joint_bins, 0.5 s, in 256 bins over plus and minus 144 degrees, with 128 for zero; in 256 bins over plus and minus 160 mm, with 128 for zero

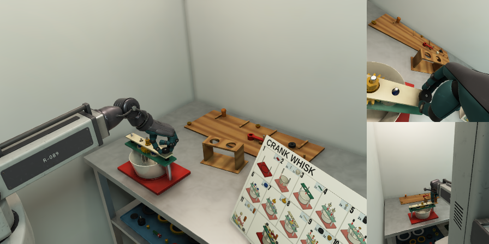R joints -13 92 13 -15 -58 27, 640 108 1011, -1 1 -100, 99 -17 -1, 21, tips 14 28 122, 24 64 122, 7 65 123, -9 30 73, -16 30 63. Torso joints 696. Base. Camera 176 -913 1701, 42 78 -47, 84 -52 -11

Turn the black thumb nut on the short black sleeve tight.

122 128 195 112 99 179 18 128 128 128 128 129 129 128 128 128 128 127 123 127 128 125 128 128 128 128
